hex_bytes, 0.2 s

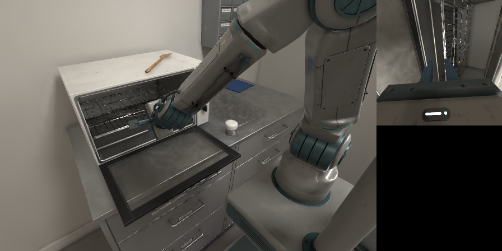R -143 348 545, -48 57 67, -33 -82 46, 25. Camera 1444, -1 55 83, 100 2 0

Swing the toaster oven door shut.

94B64A69E7D0807809D22
